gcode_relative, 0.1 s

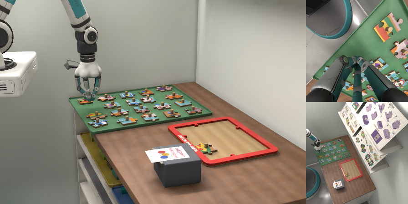R 355 229 827, 0 0 -100, 99 16 0, 5, tips 0 -9 147, 8 -1 151, 8 11 150, -4 9 150, -9 -2 150. Base. Camera 486 -1486 1423, 7 94 -34, 100 -7 0

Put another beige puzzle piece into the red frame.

G91 G1 X0.0 Y0.0 Z0.0 A0.0 B0.0 C0.0 S0.2
M100 (index) 1.4 0.0 0.7
M100 (base) 9.2 1.6 3.0
